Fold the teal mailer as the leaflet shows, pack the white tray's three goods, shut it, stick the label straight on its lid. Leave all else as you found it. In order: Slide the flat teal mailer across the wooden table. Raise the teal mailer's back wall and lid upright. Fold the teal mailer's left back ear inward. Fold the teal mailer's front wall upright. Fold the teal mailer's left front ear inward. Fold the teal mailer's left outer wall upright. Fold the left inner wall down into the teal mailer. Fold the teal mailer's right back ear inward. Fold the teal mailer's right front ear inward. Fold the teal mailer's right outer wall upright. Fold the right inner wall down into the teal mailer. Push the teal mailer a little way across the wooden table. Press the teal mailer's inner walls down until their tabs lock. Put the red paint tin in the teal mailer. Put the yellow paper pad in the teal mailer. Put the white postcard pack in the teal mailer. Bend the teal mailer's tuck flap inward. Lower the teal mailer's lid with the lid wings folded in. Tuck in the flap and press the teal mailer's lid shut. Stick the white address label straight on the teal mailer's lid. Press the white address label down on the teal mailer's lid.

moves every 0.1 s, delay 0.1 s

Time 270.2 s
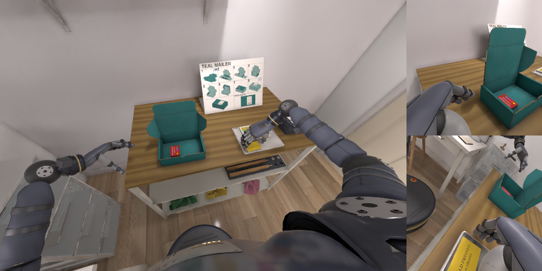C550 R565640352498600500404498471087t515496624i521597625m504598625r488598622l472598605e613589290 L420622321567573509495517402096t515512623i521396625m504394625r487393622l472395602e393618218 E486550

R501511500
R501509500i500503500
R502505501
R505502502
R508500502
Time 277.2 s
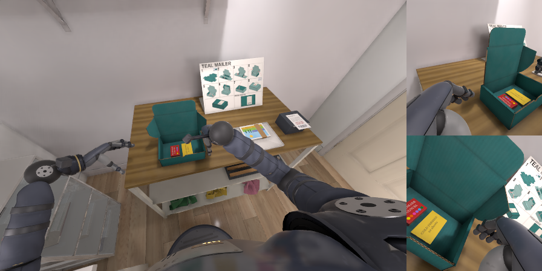C550 R507624341500600502480497598087t515496624i521598625m504597625r488598621l472599605e579616292 L420622321568573509495517402096t515512623i521396625m504394625r487393622l472395602e393618218 E486550

R564503519
R560504528
R557506538500499500500
R555507544
R552508547
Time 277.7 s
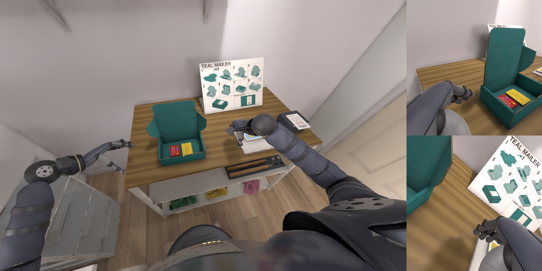C550 R541627353499600502478498597087t515496624i521598625m504597625r488598621l472599605e608604281 L420622321568573509495517402096t515512623i521396625m504394625r487393622l472395602e393618218 E486550

R547509544
R542510539
R534513529
R527517520
R521521513
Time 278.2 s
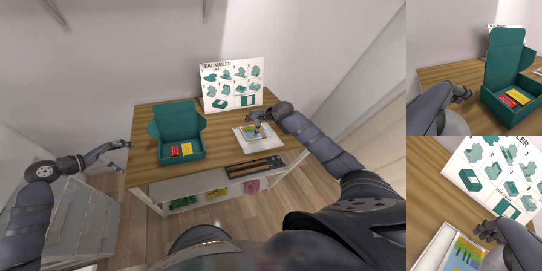C550 R565632374499600502477498597087t515496624i521598625m504597625r488598621l472599605e613597282 L420622321567573509495517402096t515512623i521396625m504394625r487393622l472395602e393618218 E486550

R516522509
R508515505
hold
hold
R499500499500499499500
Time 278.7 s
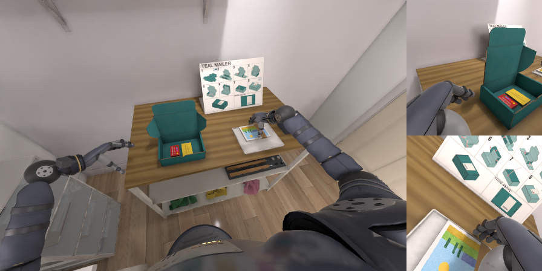C551 R572640379499600502478498597087t515496624i521598625m504597625r488598621l472599605e612598282 L420622321567573509495517402096t515512623i521396625m504394625r487393622l472395602e393618218 E486550

R500500499
R500500500500500500500
Rt500496500i500503500m500504500r500504500l500502499
Rt500489497i500511497m500513498r500511498l501506497
Rt500484494i500515494m500516495r500516495l501511493
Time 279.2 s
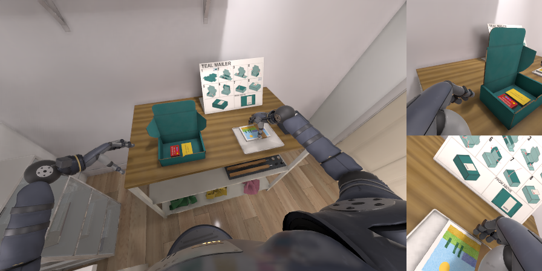C550 R572640379500600502477498597092t515493624i521600625m504600625r488600621l472600605e612598282 L420622321567573509495517402096t515512623i521396625m504394625r487393622l472395602e393618218 E486550

Rt500487494
Rt500493496
Rl499504497
Rt501500500
Rl499504497
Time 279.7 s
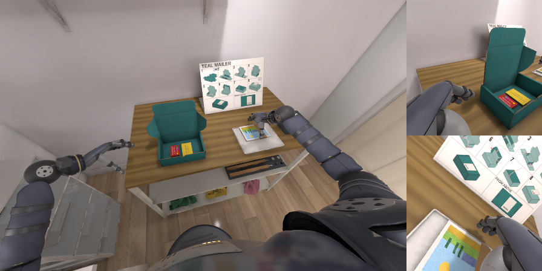C550 R572640379500600502477498597096t515479618i521614619m504614620r488615617l473608599e612598282 L420622321567573509495517402096t515512623i521396625m504394625r487393622l472395602e393618218 E486550

Rt499500500
R500501500t499500500
R500502500
R500508500
R500513499
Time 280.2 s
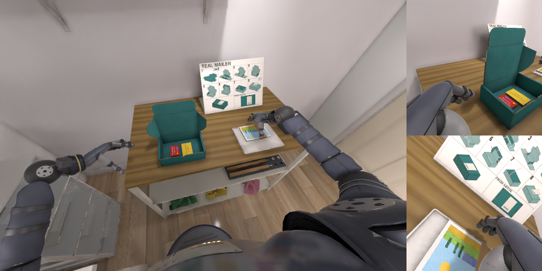C550 R572641379500600502477498597096t515480618i521614619m504614620r488615617l472611598e612598282 L420622321567573509495517402096t515512623i521396625m504394625r487393622l472395602e393618218 E486550

R501512498
R502507496
R503503491
R503501486
R503500488
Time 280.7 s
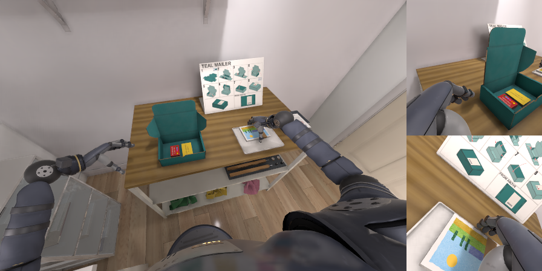C551 R573645376500600502477498597096t515480618i521614619m504614620r488615617l472611598e612599279 L420622321567573509495517402096t515512623i521396625m504394625r487393622l472395602e393618218 E486550

R501500493
R500502498
R500505501
Rm501500501
hold
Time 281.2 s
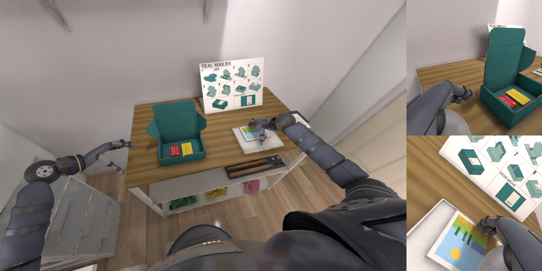C550 R573645374500600504477496597096t515480618i521614619m504614620r488615617l472611598e614599277 L420622321568573509495517402096t515512623i521396625m504394625r487393622l472395602e393618218 E486550

hold
R500502500
R500500500
R500500499
R500500498m500500501
R501500495
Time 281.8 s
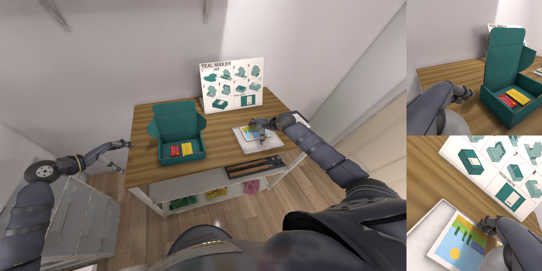C550 R573645374500600503477497597096t515480618i521614619m504615621r488615617l472611598e614599277 L420622321567573509495517402096t515512623i521396625m504394625r487393622l472395602e393618218 E486550

R502501493
R501501494
R501501496
R501503499m500497500
R500505500
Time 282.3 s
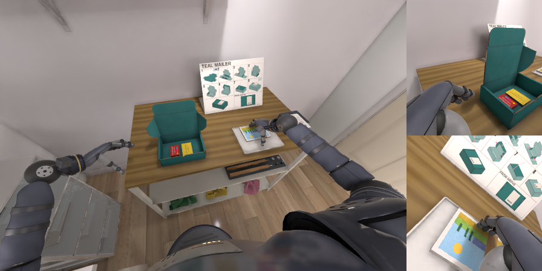C550 R574645371500600503477497597096t515480618i521614619m504617621r488615617l472611598e616598275 L420622321567573509495517402096t515512623i521396625m504394625r487393622l472395602e393618218 E486550

R500505500m499496500
hold
Rm499496501
Rm499495502
Rt500505502i500497502m500494503r500497502l500491506
Rt500505503i500496503m500495503r500496503
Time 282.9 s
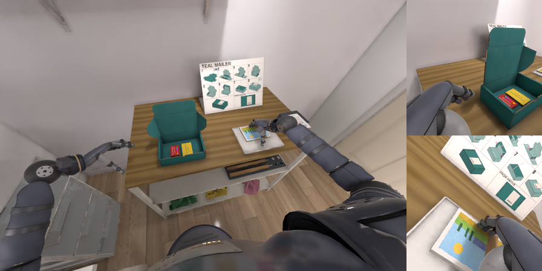C550 R574646372500600504477496597096t515480618i521614619m504616619r488615617l472611598e616598275 L420622321567573509495517402096t515512623i521396625m504394625r487393622l472395602e393618218 E486550

Ri500495503m500495503l500492505
Rt500503502i500494503m500494503r500496503l500496502
Rt500504502i500493503m500493503r500495502l500496502
Rt500504502i500494503m500493503r500494502l500495502
Rt500505502i500494502m500493503r500494501l500495502
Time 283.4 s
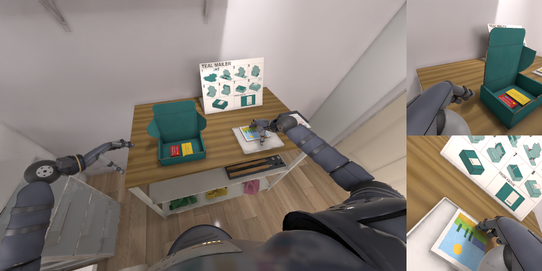C550 R574645372499600504477496597096t515485622i521609623m504615621r488609621l473598606e616598275 L420622321568573509495517402096t515512623i521396625m504394625r487393622l472395602e393618218 E486550

Rt500505501i500494502m500493503r500494500l500495502
Rt500504501m500492503r500495500l499494501
Rt500504501m500497501r500495500l499496500
Rt500507500i500497501r500495500l499497500
Rt500506500m500497500r500495500l499501499
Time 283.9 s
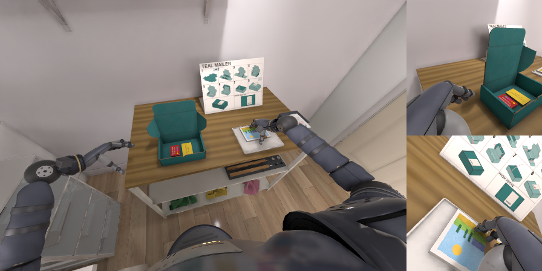C550 R574645372499600505477495597096t515492624i521606624m504614623r488600622l473585610e616598275 L420622321568573509495517402096t515512623i521396625m504394625r487393622l472395602e393618218 E486550

Rt500504500r500495500l499503498
Rt500505500i500501500r500495500l499504498
Rt500505500r500494500l499508498
Rt500505500r500494500
Rt500505500m500498501r500494501
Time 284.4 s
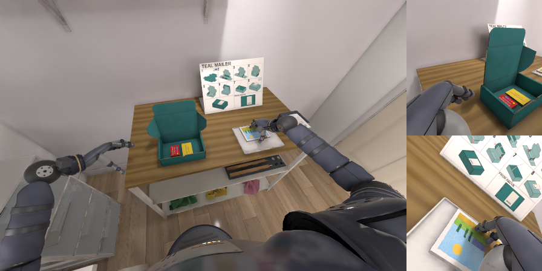C550 R574645372500600505477495597093t515502624i521607624m504614622r488594621l473586610e616598275 L420622321568573509495517402096t515512623i521396625m504394625r487393622l472395602e393618218 E486550

Rt500505500r500494501
Rt500505500r500494501
Rt500505500m500498500
Rt500505500
Rt500505500
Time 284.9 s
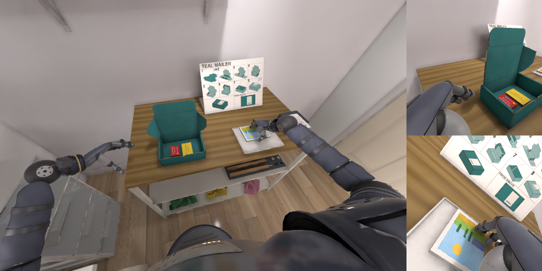C550 R574645372500600505477495597085t515509624i521607624m504613622r488592621l472590609e616598275 L420622321568573509495517402096t515512623i521396625m504394625r487393622l472395602e393618218 E486550

Rt500505500r500495500
Rt500505500r500499500
Rt500504500
Rt500504500
Rt500506500i500495502m500498501r500513501l500512494
Rt501513498i499490503m500495501
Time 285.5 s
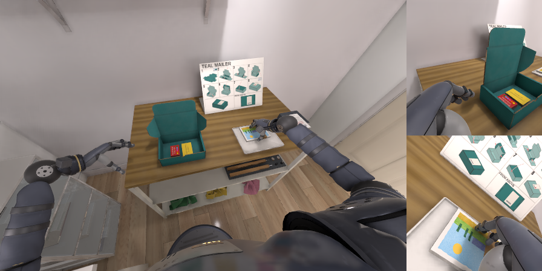C550 R574645372500600505477496597079t515516625i521608624m504613622r488592621l472590609e616598275 L420622321568573509495517402096t515512623i521396625m504394625r487393622l472395602e393618218 E486550

Rt501520496i499487504m500493501
Rr500502500
Rt501519496i500487504m500492503l499503499
Rt501518495i500486503m500492503l499501499
Rt501517496i500486503m500491503r500499500l500499501
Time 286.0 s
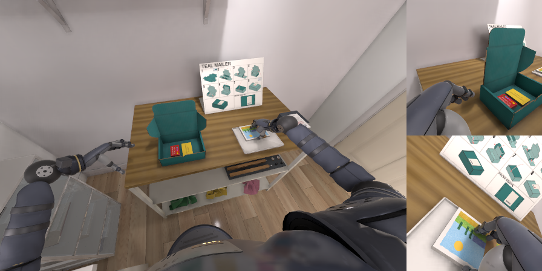C550 R574645372499600505477495597068t515523624i521603625m504609623r488603622l472600605e616598275 L420622321568573509495517402096t515512623i521396625m504394625r487393622l472395602e393618219 E486550

R500506501t501513498i500491502m500492503l500499500
R500501502t500497501i500497500m500498501r500503499l500503499
R500497502498501500500t500473502i500510496m500506498r500509497l500510495
R500495503t500454497i500516494m500510496r500512495l500510494
R500493504499501500500t500458495i500517494m500509496
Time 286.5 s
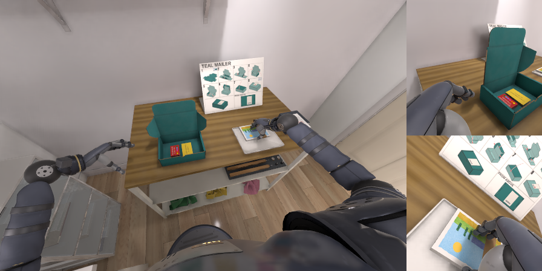C551 R574644371499600503478497597076t515514625i521602625m504608624r488608620l472605602e616597275 L420622321567573509495517402096t515512623i521396625m504394625r487393622l472395602e393618218 E486550

R499494505t500477495i500509496l500504497
R498497506t500490496l500504497
R499500507
R499500507l499504497
R498500507
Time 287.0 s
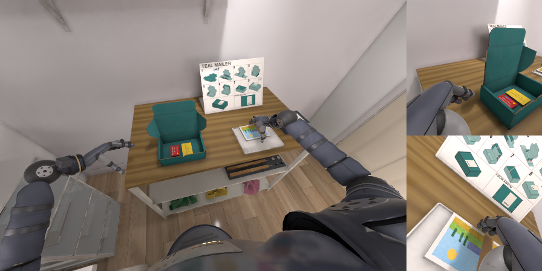C551 R573642375499600502478498598096t515480619i521614620m504614621r488615617l473610598e615598278 L420622321567573509495517402096t515512623i521396625m504394625r487393622l472395602e393618218 E486550

R498500507
R498501508
R498501508
R499502506
R499502504
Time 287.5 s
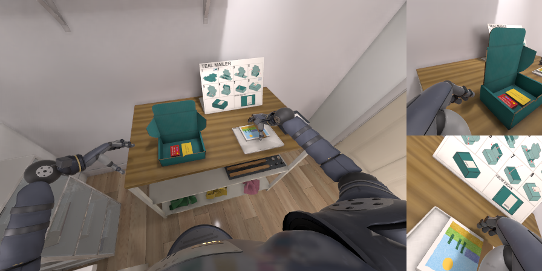C550 R572642379499600502478498598096t515479618i521614619m504614621r488615617l472611597e612599281 L420622321567573509495517402096t515512623i521396625m504394625r487393622l472395602e393618218 E486550

R500504502
R500506500
R500508500
R500508500
R500506499
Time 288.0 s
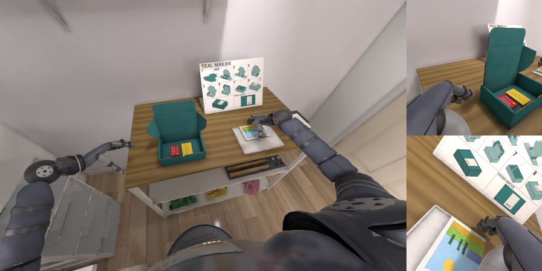C550 R572645380499600503478497598096t515479618i521614619m504614621r488615617l472611597e610600282 L420622321567573509495517402096t515512623i521396625m504394625r487393622l472395602e393618218 E486550

hold
hold
hold
R500500499
R501500497
R501500495
